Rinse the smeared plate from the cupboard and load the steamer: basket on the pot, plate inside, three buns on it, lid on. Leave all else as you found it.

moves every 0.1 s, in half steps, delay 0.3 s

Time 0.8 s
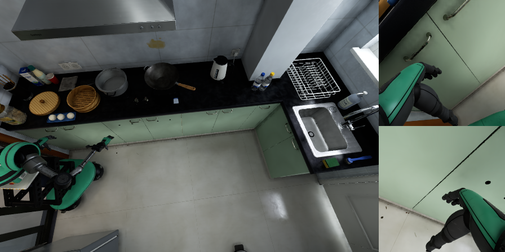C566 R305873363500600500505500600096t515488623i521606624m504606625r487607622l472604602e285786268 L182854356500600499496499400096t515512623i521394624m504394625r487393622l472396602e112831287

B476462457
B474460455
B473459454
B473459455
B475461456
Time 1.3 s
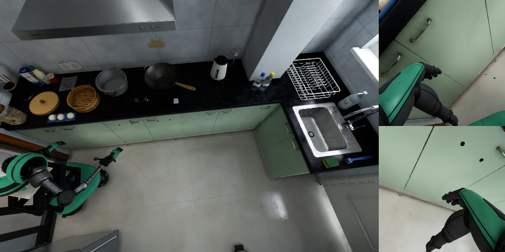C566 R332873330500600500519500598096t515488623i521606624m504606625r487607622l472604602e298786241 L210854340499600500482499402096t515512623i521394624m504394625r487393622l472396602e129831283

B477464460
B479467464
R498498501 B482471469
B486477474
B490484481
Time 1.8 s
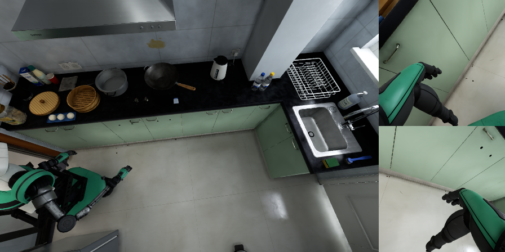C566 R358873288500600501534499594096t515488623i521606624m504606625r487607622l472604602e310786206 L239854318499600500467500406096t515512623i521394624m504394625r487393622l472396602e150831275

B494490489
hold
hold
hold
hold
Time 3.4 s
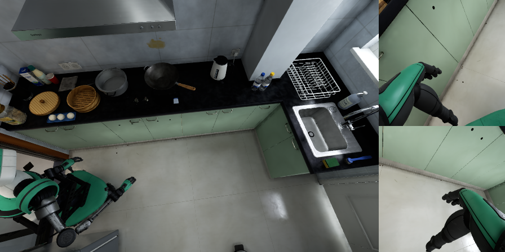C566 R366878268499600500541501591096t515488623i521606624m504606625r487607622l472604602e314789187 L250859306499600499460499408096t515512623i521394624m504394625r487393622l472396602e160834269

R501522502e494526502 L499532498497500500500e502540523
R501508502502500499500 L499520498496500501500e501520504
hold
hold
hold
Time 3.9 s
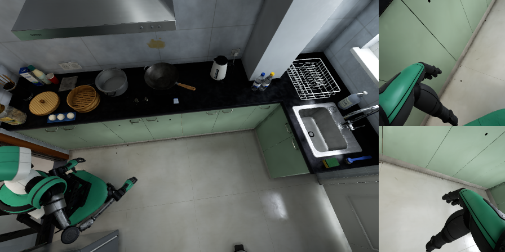C566 R367887268500600500541500591096t515488623i521606624m504606625r487607622l472604602e312798188 L250869306499600498460498408096t515512623i521394624m504394625r487393622l472396602e160848278

hold
hold
Re507494502
Re515482504
Re522472503
R492498503503500500500t500503501i500497501m500497500r500497500l500498501e515474504 L498500504t500497501i500503501m500503500r500503500l500502501
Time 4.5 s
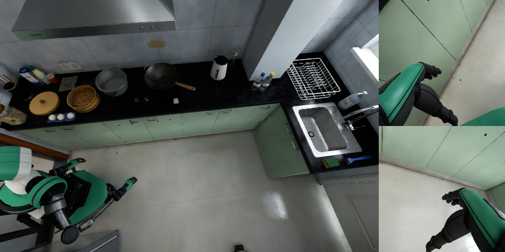C566 R367887268500600500541500591096t515488623i521606624m504606625r487607622l472604602e312798188 L250869306499600497460497408096t515512623i521394624m504394625r487393622l472396602e160849278

R470488520508496501500t500508501i500492501m500491500r500491500l500494503e487500490 L493500525496498501500t500492501i500508501m500509500r500509500l500506503
R446480535514492499500t500512501i500489501m500488500r500488500l500492504e455532483 L490500547493496500500t500488501i500511501m500512500r500512500l500508504
R430472547519490498500t500511500i500488500m500488500r500488500 L489498558490496500500t500488500i500512500m500512500r500512500
R424472552522488499500t500511500i500489500m500488500r500488500l501495502 L485498561490496500500t500489500i500511500m500512500r500512500l501505502
R422472553523488500500t500512500i500489500m500488500r500488500l501493503 L484496562490496500500t500488500i500511500m500512500r500512500l501507503
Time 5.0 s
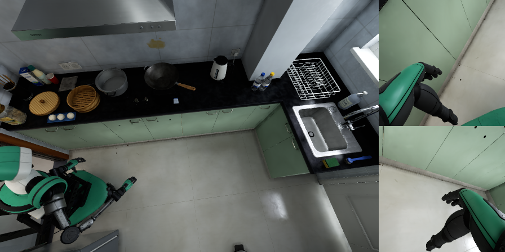C566 R364886270500600503540497592096t515491624i521601625m504602625r488603622l472602604e314794188 L249869308498600496461496408095t515509624i521399625m504398625r488397622l472398604e160849279

R422472553521488502500t500508500i500495500m500493500r500494500l500490503 L481494562492498499500t500487500i500511500m500512500r500512500l500512503
R421470554521488502500t500512500i500495500m500498500r500496500l500490502 L478492561490500497500t500488500i500511500m500512500r500512500l500515502e497506537
R422470556523490500500t500501500i500498500m500498500r500498500l500497500 L477490562490500497500t500490500i500512500m500512500r500512500l500512500e493506545
R422472556523490500500t500499500i500499500m500499500r500496500l500496500 L474490562489502496500t500491500i500512500m500512500r500512500l500510499
R422474556524488502500t501513498i500492499m500494499l500497500 L471488559491504494500t500491500i500506500m500505500r500505500l500510500
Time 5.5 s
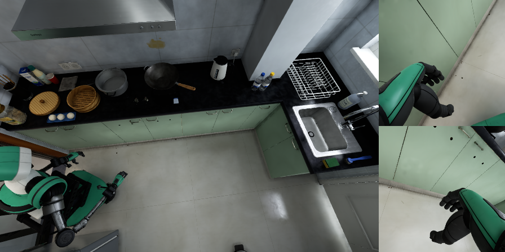C566 R344878284499598522530480593059t515510624i521584626m504584625r488584622l472590609e304799184 L245869324498599487464487408056t515489624i521417626m504418625r488417622l473411609e162850283

R423478557524486502500t500502500i500498500m500497500l500498500e524504512 L466488555494504492500t500497500i500505500m500504500r500504500l500505500
R425482560523488500500t500508499i500495500m500497500l500499500e534506515 L462490553494506489500t500497500m500502500l500504500
R425486563523488500500t499494500i500502500m500500501e537518523 L458494551496508488500t500498499i500503499
R424484562524488499500t500495500i500501500 L454496549500508487500t501490498i500506499m500503499
R425484560523488500500 L451502544504506485500t500498500i500501500m500501500
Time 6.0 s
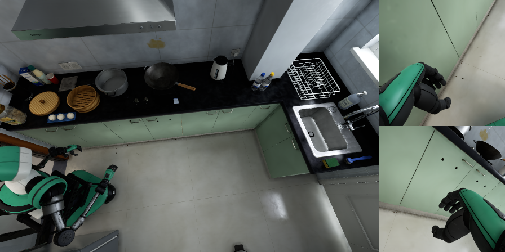C566 R323871300496591542520460589043t516520624i521578625m504579625r488580622l472582609e302802185 L238866340503597478461481410029t515475625i521432626m504431625r488431622l472429609e159850292

R423480560523488500500 L451504541507506482500t500495499i500502499m500502499
R423478557523488500500 L452508536512504483500t499503501i500497500m500499500
R423476554521488502500 L452512533518502484500
R422472553520488500500 L454514529521498484500
R421468551520490500500e491550534 L455516526525496487500t500502500
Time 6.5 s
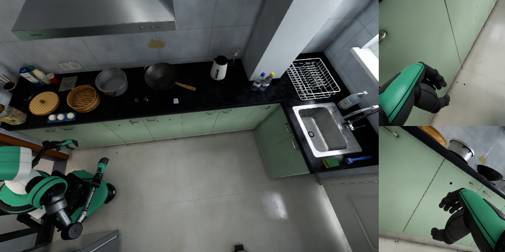C566 R303866318491580559510442581050t515514624i521579625m504579626r488580622l472582609e306812191 L226866353515596477452487413019t516470624i521436625m504435625r488433622l472431609e148847290

R421464548521490502500e493546538 L456516525527494490500
R425462546520488500500 L459514525528490491500
R425460546520488500500 L464512522528488494500
R423460544521488502500 L465510516528488497500
R423462547521488502500 L463510507528488497500
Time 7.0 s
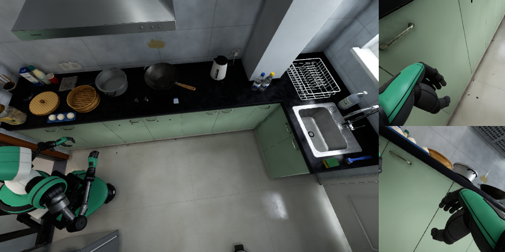C566 R282858332484567572503427569050t515514624i521579625m504579626r488580622l472582609e302826199 L214870361527596497453511412024t515473624i521434625m504434625r488433622l472431609e137839277

R424464549522488499500 L463512497529488499500
R424468552522488499500 L462514486529488499500
R423470554521488502500 L460512477529488499500
R425472556521488502500 L462512469527490500500
R425474556523488500500e516528598 L463510463526490501500
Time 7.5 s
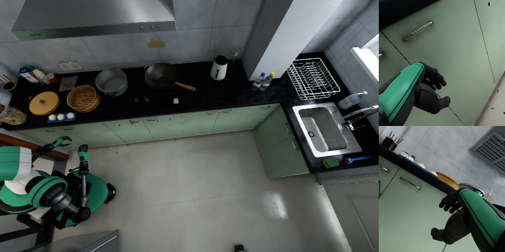C566 R261847345476552582496415553050t515514624i521579625m504579626r488580622l472582609e299838213 L205873366529592525463535414024t515473624i521434625m504434625r488433622l472431609e136832262

R426476555522488499500e514522602 L463508460524492502500
R429476553520488500500 L465506459524492502500
R437478547517490500500 L466504461521492502500
R452482536513492500500 L471502467517494500500
R474490519507496500500 L483500480510498500500
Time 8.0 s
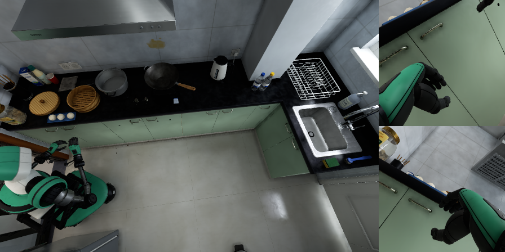C566 R240838360467535588491406534050t515514624i521579625m504579626r488580622l472582609e301847237 L194875358526583549470555422024t515473624i521434625m504434625r488433622l472431609e140820245

R492496506503498500500
hold
hold
R491502524t500504500i500497500m500496499r500497500l500498500
R479504548t500505500i500495500m500494499r500495500l500496500
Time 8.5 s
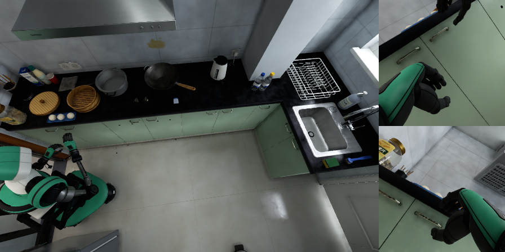C566 R229834368462526589490403524050t515514624i521579625m504579626r488580622l472582609e300849251 L188875351523576560472565429024t515473624i521434625m504434625r488433622l472431609e142813238

R475506553t500505500i500495500r500495500l500496500
R477508547t500504500i500495500m500495500r500495500l500496500
R479508543t500504500i500495500m500496500r500495500l500496500
R483508540i500495500m500496500r500495500l500496500
R484510539t500503500i500495500m500496500r500495500l500496500
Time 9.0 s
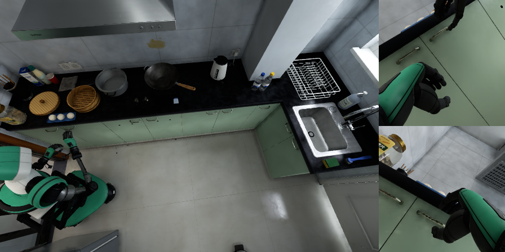C566 R225835376462526589490403524041t515518624i521575625m504574625r488576622l472578609e296849259 L188875351523577560472564429024t515473624i521434625m504434625r488433622l472431609e142813238

R486510535t500503500i500495500m500496500r500495500l500496500
R492506519t500503500i500495500m500496500r500495500l500495500
Rt500504500i500495500m500496500r500495500l500495500
R500500500i500495500m500496500r500495500l500495500
Rt499504500i500495500m500496500r500495500l500494500
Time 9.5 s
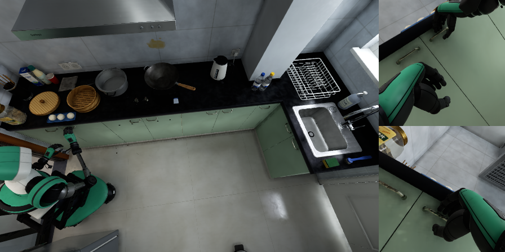C566 R221838387462526589490403524029t515523624i521567625m504568625r488568622l472572609e291848270 L188875351523577560472564429024t515473624i521434625m504434625r488433622l472431609e142813238

Rt499504500i500494500m500496500r500495500l500494500
Rt500504500i500494500m500496500r500495500l501494500
Rt500504500i500499499m500496500r500495500l501494500
Rt500504500i500500499m500496500r500495500l500494500
Rt500504500m500496500r500495500l500494500
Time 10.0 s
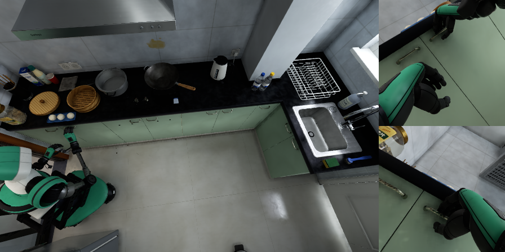C566 R220838388462526589490403524017t515528624i521560626m504562625r488560622l472563609e291848271 L188875351523576560472564429024t515473624i521434625m504434625r488433622l472431609e142813238

Rt500504500m500495500r500496500l500499499
Rt500504500m500495500
Rt500504500m500495500
R502500489t500505500m500497500
R508500467500496500500t500504500m500499500
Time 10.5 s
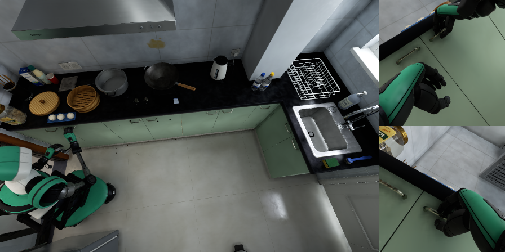C566 R220837388462526589490403524008t515534624i521559625m504555625r488552622l472557610e291848271 L188875351523576560472564429024t515473624i521434625m504434625r488433622l472431609e142813238

R515500444500492500500t500504500i500499500
R524500425500490500500t500503499i500497499m500497498r500498499l500499500e559494449
R532500416501490502500t501513495i499492497m500494497r500497498e571486445
R542500409500488503500t503525487i499485494m501491495r501495498e583476441
R551498405498486501500t505532480i499483492m501489494r501494497l501497499
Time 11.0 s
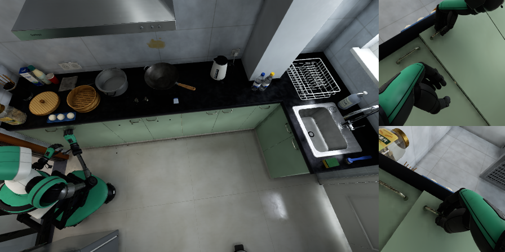C566 R222838382460526588489403523001t515541624i521560626m504553626r487552622l472558609e295848266 L188875352523577560472564429024t515473624i521434625m504434625r488433622l472431609e142813238

R556498408500486500500t504529483l501496499
R563496413501486502500t505529483l501496499 L512494509502500499500
R568496420501486502500m501493496 L534488532508502497500
R574496425501486502500i499486494 L555482551512504496500
R580496430500488503500 L568480561514504495500
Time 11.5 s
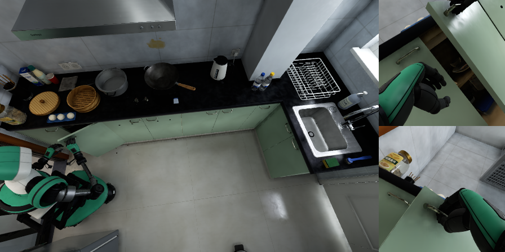C566 R234838358451527583486404523000t515547622i520554623m504547623r487551621l471559610e317840250 L188875352523576560472564429024t515473624i521434625m504434625r488433622l472431609e142813238

R587496436500488503500i500486494 L572478566515504494500
R591496445501488502500 L575476567517506492500
R587496453501490502500 L573476565516506491500
R574496462500492500500t505530482 L572476566514506492500
R553496473500496500500 L568478561514504495500
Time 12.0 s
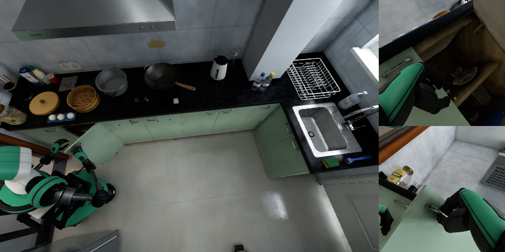C566 R254838338439526575483404521000t515546622i519553623m505548624r486557624l472556609e338818239 L203871365528569567473573437024t515473624i521434625m504434625r488433622l472431609e149828247

R524498485 L555480551512504496500
L538486534509504496500
L518492514
L504496502
hold
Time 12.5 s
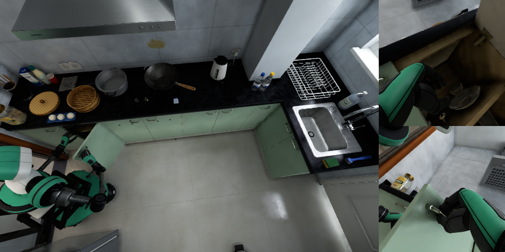C566 R271838330433526569482403518000t514545622i521551622m505548625r486560625l472556609e343805233 L222865383535558574475582448024t515473624i521434625m504434625r488433622l472431609e159843262

L499498498
hold
hold
L498498497
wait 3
L507520527498498501500
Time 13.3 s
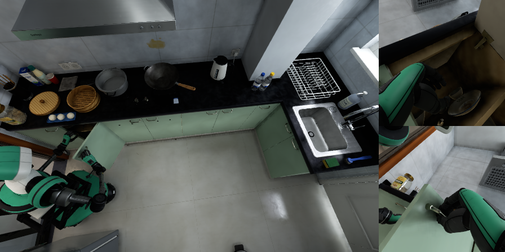C566 R270838330433526570482403518000t514545622i521551622m505548625r486560625l472556609e343805233 L224864385536556574475583450024t515473624i521434625m504434625r488433622l472431609e160844265

L514546559497496502500
L516560578497494502500
L516564582496494501500
L518566584496494501500
L516566582495494504500
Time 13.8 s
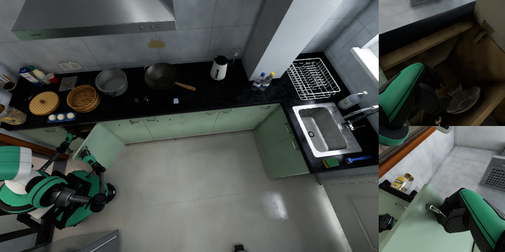C566 R270838330433526570482403518000t514545622i521551622m505548625r486560625l472556609e343805233 L226871393535558574475582448024t515473624i521434625m504434625r488433622l472431609e163847271

L514556572495494504500
L513544558
L508524531498498501500
hold
hold
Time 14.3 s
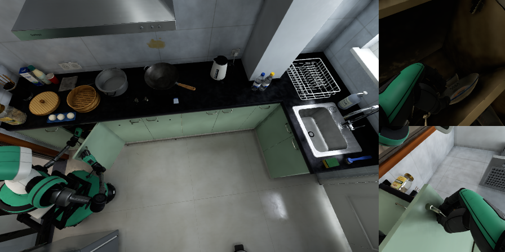C566 R270838330433526570482403518000t514545622i521551622m505548625r486560625l472556609e343805233 L230888414530561573477579444024t515473624i521434625m504434625r488433622l472431609e175852292

hold
L508510521500498500500
L518524541500496500500
L520530547
L518528541500498500500
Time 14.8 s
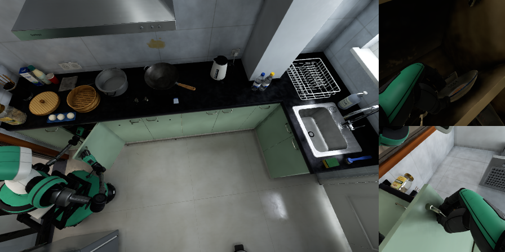C566 R270838330433526570482403518000t514545622i521551622m505548625r486560625l472556609e343805233 L231891417529562573477579443024t515473624i521434625m504434625r488433622l472431609e177852297

L515524536
L513522530
L507512520
L502504506
hold
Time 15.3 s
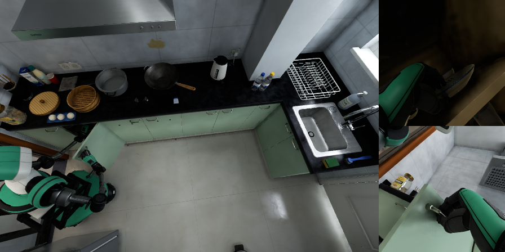C566 R270838330433526570482403518000t514545622i521551622m505548625r486560625l472556609e343805233 L236898428528561574478579443025t515474624i521434625m504434625r488433622l472431609e185849312

Lt500502501
Lt500503501i500501500m500502500r500503500l500503500
Li500503501m500504501r500505500l500505500
Lm500504500r500505500l500505500
Li500505500m500505500r500505500l500505500
Li500507500m500505500r500505500l500505500
Li500506499m500505500r500505500l500505500
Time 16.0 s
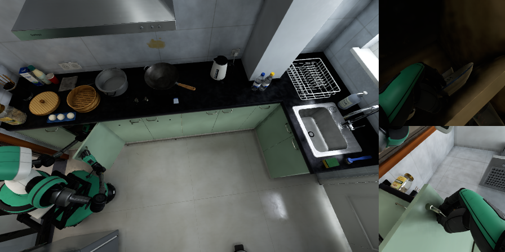C566 R270838330433526570482403518000t514545622i521551622m505548625r486560625l472556609e343805233 L237900430528561574478579443020t515470624i521435625m504436625r488436622l472434609e186848316

Li500506500m500505500r500505500l500505500
Li500506500m500505500r500505500l501505500
Li500505500m500505500r500505500l501505500
Lt500500501i500503499m500500499r500505500l500505500
Lt501491498i500505498m500501499r500504500l500504500
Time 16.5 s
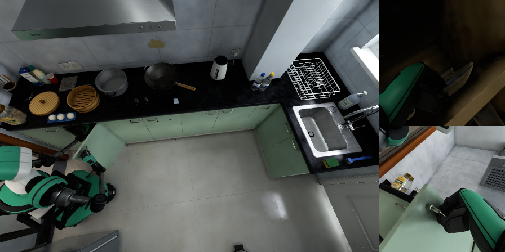C566 R270838330433526570482403518000t514545622i521551622m505548625r486560625l472556609e343805233 L237900431528562574478579443012t515470624i521443625m504443625r488443622l472442609e186848317

L499500498t502478492i499510495m500504497
Lt504467485i499516492m500508496l501502499
Lt504467484i499515492m501508496r501507497l501503499
L499494498502500499500t504467484i499517492m501506498
L496488491509500496500i501518492m501506498
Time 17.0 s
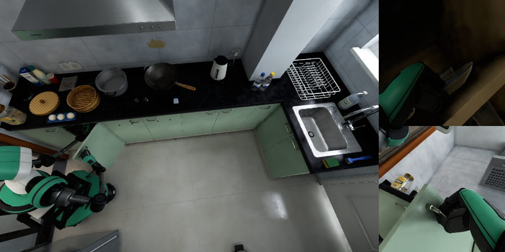C566 R270838330433526570482403518000t514545622i521551622m505548625r486560625l472556609e343805233 L237901430528562574478579442002t516466623i521451624m504448624r487449622l472447610e186848317

L494480485517500492500i500518491r502507497l501503499
L491476482518498491500
L491472482520498490500t503467483i499519490
L493470478521500492500
L493472470521504494500t502468484i499521489m499506497r500503498
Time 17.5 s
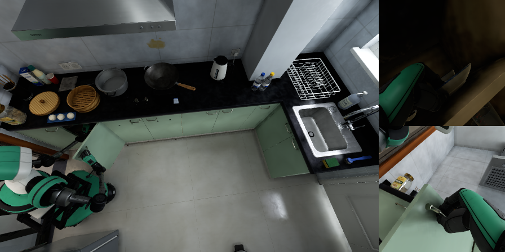C566 R270838330433526570482403518000t514545622i521551622m505548625r486560625l472556609e343805233 L236899429529556577479583448000t516464623i520451625m505452623r488451622l472448609e185848316

L492468449520510497500
L491468424518516504500
L489470408516518508500
L489468401514520509500
L488468400513522510500i498522488m501504497r500501500
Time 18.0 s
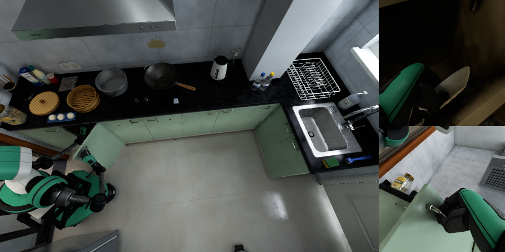C566 R270838330433526570482403518000t514545622i521551622m505548625r486560625l472556609e343805233 L234891422534541585483591463000t517463623i520450625m504453623r488454621l473450609e181850309

L483470400512522509500
L476472401511522504500
L472474401508520504500
L470472403506518501500
L464472405504516499500
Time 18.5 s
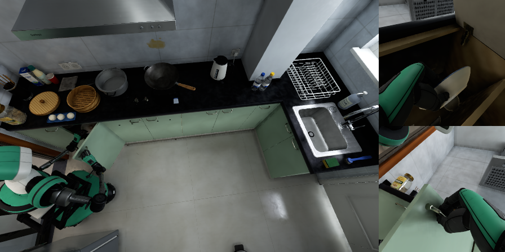C566 R270838330433526570482403518000t514545622i521551622m505548625r486560625l472556609e343805233 L231884396546536581469592477000t517464623i521450625m504452623r488453621l472449609e162851289

L462474406504516499500t500468484m501505497r501503499
L462476409503516498500
L467480422503514498500
L475482439503510498500
L487488465502506499500
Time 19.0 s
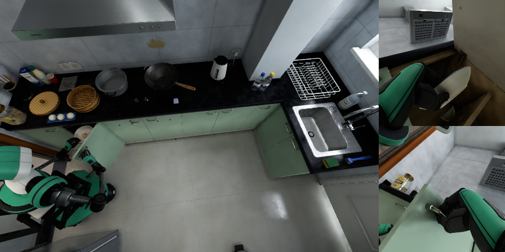C566 R270838330433526570482403518000t514545622i521551622m505548625r486560625l472556609e343805233 L223878370558535573464592485000t517464623i521450625m504452623r488453621l472449609e143841274

L493494488
hold
L499498498
L495498496
L473496480502498499500
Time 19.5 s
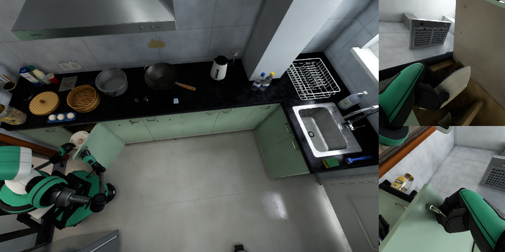C566 R270838330433526570482403518000t514545622i521551622m505548625r486560625l472556609e343805233 L218874356564535568463592487000t517464623i521450625m505452623r488453621l472449609e135834268

L447494465500494500500t499468484r500502499
L429494455500492500500
R493498498 L423494450499492498500
R466498508500508500500e496516511 L419494448499492498500
R436498521500512500500 L418492446500490500500
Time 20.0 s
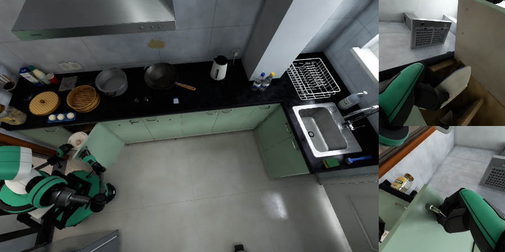C566 R270838330433526570482403518000t514545622i521551622m505548625r486560625l472556609e343805233 L212874353562536569463592486000t517464623i521450625m505452623r488453621l472449609e132830264

R416498535500514500500 L419494448500490500500
R411498544498516501500 L419496448499490498500
R411498554498516501500r502488495 L417496449499492498500t498469484i497523487l501502500
R413498560500516500500 L420496450498492501500
R420498567500516500500 L432496459500492500500
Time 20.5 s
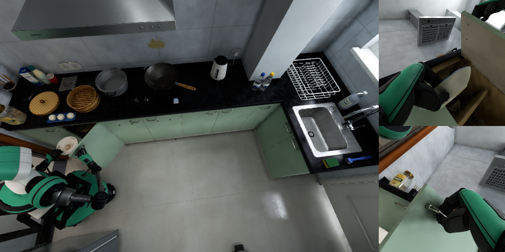C566 R260838335437525573483403519000t515545622i521551623m505548624r486558624l472556609e341813237 L191873339556539573463591481000t517464623i521450625m505452623r488453622l472449609e127815253

R425498573498516501500e422578543 L448496467499494498500
R431498579498514501500e416570548 L471498481
R436498585497514500500e410562550 L491498494502498499500
R444498589498514501500e407552552
R452498590498514501500e411540554
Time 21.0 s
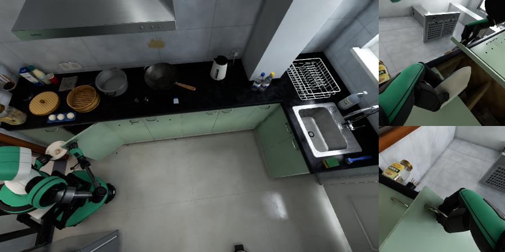C566 R238838352447525581486403521000t516546622i521553623m505547624r487553622l472557609e324835248 L172872327551541575464590475000t517464623i521450625m505452623r488453621l473449610e125804247

R464496579498512501500 L500498500
R473496567498510501500 Lt497468484l502503499
R481496559500508500500
R485496556500508500500
R488496554498508501500
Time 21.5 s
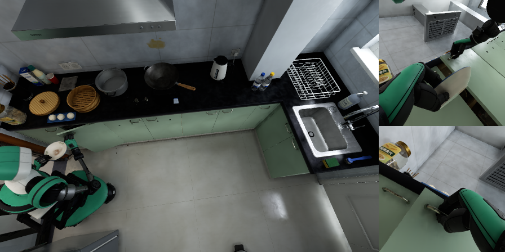C566 R224838374457526586488403523000t516547622i522553624m505547623r488547620l473558609e302847262 L170872327551541576464590475000t517464623i521450625m505452623r488453621l473449610e125803247

R490496547498506501500
R496496528500504500500
R500494510
hold
hold
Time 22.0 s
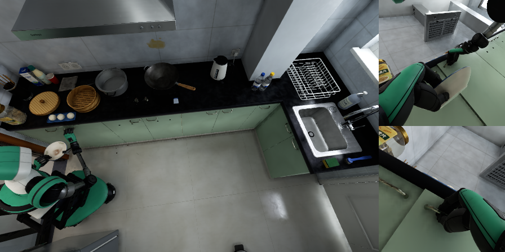C566 R220838388462526589490403524000t516547621i522554624m505547623r488546619l473557609e291847272 L170872327551541576464590475000t517464623i521450625m505453623r488453621l473450610e125803247

Rt503522488i498489495m500494497l500499500
R502492496t501508497i499496499m500498499
R502490493t500499500i501500500m500501500l500501500
R502490493i501501500m500501500r500502500l500502500
R502490493t500500499i500501500m500502500r500503500l500502500
R500490493t499500499i500502500m500503500r500503500l500502500 Lt496469485l501502499
